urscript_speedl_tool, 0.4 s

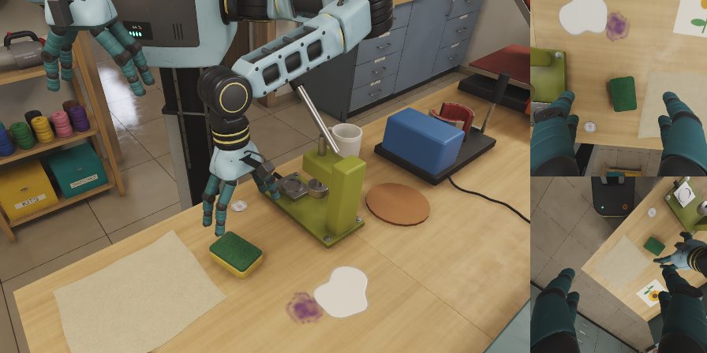R -247 233 535, 0 100 0, 99 0 -13, 112, tips 19 -66 131, 19 66 131, -19 66 131, -19 -66 131. L -45 469 511, 8 99 -8, -74 1 -68, 112, tips 19 66 131, 19 -66 131, -19 -66 131, -19 66 131. Camera 620, 0 62 79, 100 1 0

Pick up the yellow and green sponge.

speedl(in_tool([0.000, 0.000, 0.000, 0.00, 0.00, 0.00]), a=5) # right
rq_move(0) # right
set_thumb([0.000, 0.000, 0.000]) # right
set_index([0.000, 0.000, 0.000]) # right
set_middle([0.000, 0.000, 0.000]) # right
set_ring([0.000, 0.000, 0.000]) # right
speedl(in_tool([-0.063, 0.025, 0.094, 0.05, 0.08, -0.23]), a=5) # left
rq_move(0) # left
set_thumb([0.000, 0.000, 0.000]) # left
set_index([0.000, 0.000, 0.000]) # left
set_middle([0.000, 0.000, 0.000]) # left
set_ring([0.000, 0.000, 0.000]) # left
